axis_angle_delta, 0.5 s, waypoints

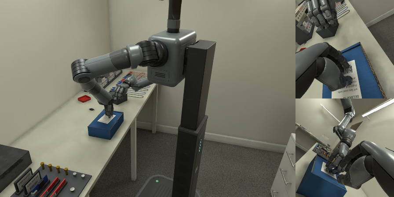R 461 -88 146, -5 71 -70, -5 70 71, 18, tips 16 29 124, 25 64 125, 6 64 125, -14 64 121. L 439 58 90, -10 3 -99, -41 91 7, 19, tips 17 -29 123, 25 -65 124, 6 -64 124, -14 -66 121. Base. Camera -387 1095 865, 42 -79 -45, -88 -47 2

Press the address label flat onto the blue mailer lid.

right position: 0.0 0.0 0.0; thumb: 0.0 0.0 0.0; index: 0.0 0.0 0.0; middle: 0.0 0.0 -0.1; ring: 0.0 0.0 0.0
left position: 0.0 0.1 -0.5; rotation: 0.18 -0.81 0.55 0.1; gripper: 2.0; thumb: 0.0 0.0 0.0; index: 0.0 -0.1 0.0; middle: 0.0 -0.1 0.1; ring: 0.0 0.0 0.0
base: 0.0 0.0 0.0
